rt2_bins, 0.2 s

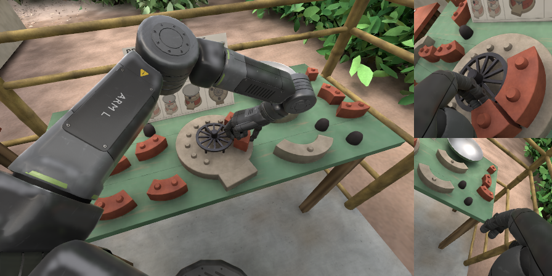R 329 -481 1194, 0 0 -100, 88 48 0, 85, tips 15 -3 125, 23 97 126, 6 97 126, -10 40 66, -21 39 60. L 511 91 884, 0 0 -100, 13 -99 0, 43, tips 15 -18 124, 24 -76 125, 7 -76 125, -10 -42 56, -22 -42 51. Base. Head 23 46. Camera 98 28 1349, 59 27 -76, 39 -92 -3

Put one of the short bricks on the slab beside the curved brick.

0 128 128 128 128 128 128 28 128 128 128 128 128 128 128 128 128 128 128 128 128 128 128 128 128 122 128 128 128 179 128 128 128 128 128 128 128 128 128 128 128 128 128 128 128 128 128 128 128 128
